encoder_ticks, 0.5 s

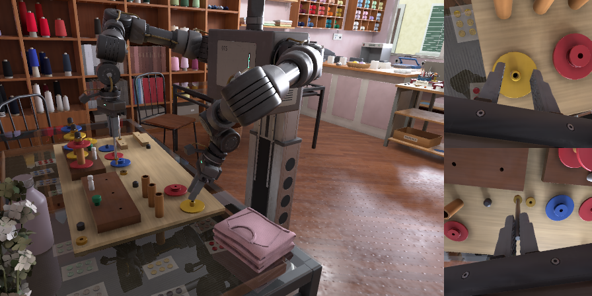R joints 105 20 -113 98 -70 12 -25, 534 -163 195, 0 0 -100, 22 -98 0, 7. L joints 85 26 -125 133 -51 -54 -25, 404 150 65, 41 -22 -88, -47 -88 0, 37. Torso joints 757. Base. Camera 855 878 548, -57 -74 -36, -80 60 4
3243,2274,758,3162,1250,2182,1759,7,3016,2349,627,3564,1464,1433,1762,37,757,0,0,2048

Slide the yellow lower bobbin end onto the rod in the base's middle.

3203,2051,750,2875,1246,2251,1697,0,3016,2348,627,3564,1464,1433,1762,37,757,0,0,2048
